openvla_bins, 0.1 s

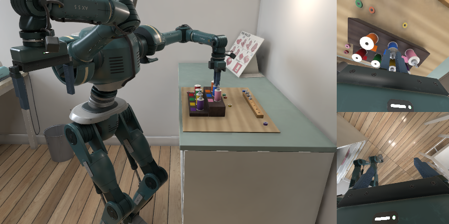R -283 -38 661, 0 92 40, -59 33 -74, 110. L 248 -150 1427, 0 92 40, 15 39 -91, 16. Base. Camera 568, 0 -92 -40

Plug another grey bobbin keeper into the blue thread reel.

128 128 128 128 128 128 255 128 128 128 128 128 128 67 128 128 128
